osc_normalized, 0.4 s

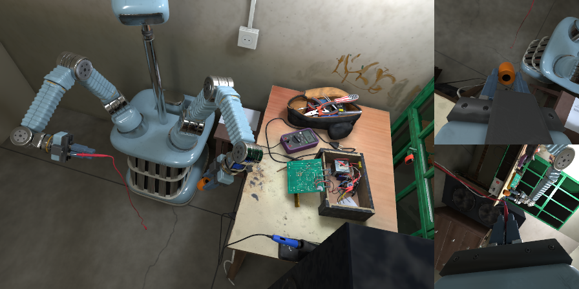R 463 -23 879, -13 98 -17, -64 5 77, 8. L 413 400 829, 16 -52 -84, -95 -31 2, 37. Camera 864 540 1729, -56 -14 -82, -29 96 4

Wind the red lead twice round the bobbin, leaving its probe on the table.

[-0.023, 0.000, 0.016, 0.058, -0.394, 0.069, 1.00, 0.158, -0.492, -0.073, -0.431, -0.126, -0.073, 0.42]
